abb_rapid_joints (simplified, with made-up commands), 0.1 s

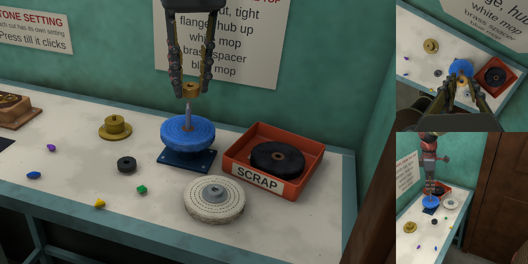R joints -5 33 21 70 0 56 -43, 731 59 162, 1 0 -100, 73 -68 0, 30. Torso joints 263. Camera 292 -268 424, 68 48 -55, 59 -81 3
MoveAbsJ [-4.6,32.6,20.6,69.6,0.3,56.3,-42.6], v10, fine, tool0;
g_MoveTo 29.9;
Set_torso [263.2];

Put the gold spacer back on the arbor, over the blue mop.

MoveAbsJ [-4.7,32.8,20.9,69.8,0.6,55.8,-42.6], v60, fine, tool0;
g_MoveTo 24.2;
